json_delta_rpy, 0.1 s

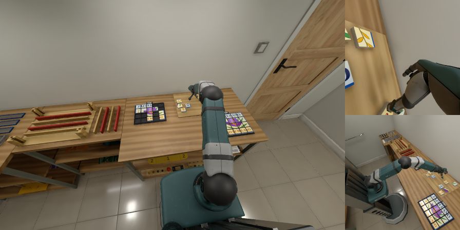R 822 -153 70, 23 -43 -87, 94 33 8, 55, tips 15 -1 124, 15 95 125, 7 44 74. Base. Head -8 51. Camera 15 162 796, 62 -9 -78, -14 -99 0

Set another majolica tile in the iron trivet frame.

{"arm": {"position": {"x": 5.6, "y": -28.8, "z": -6.1}, "rotation": {"roll": -2.7, "pitch": 0.1, "yaw": 0.3}, "grip": 0.57}}
